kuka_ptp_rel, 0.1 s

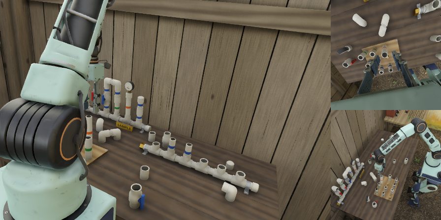R joints -16 35 28 92 -19 59 49, 454 307 207, -1 -2 -100, 1 -100 2, 46. Torso joints 394. Base. Camera -177 -302 564, 85 36 -37, 43 -89 12

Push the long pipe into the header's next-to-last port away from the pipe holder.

PTP_REL {A1 -0.13, A2 0.12, A3 -0.05, A4 0.25, A5 -0.11, A6 -0.36, A7 0.22}
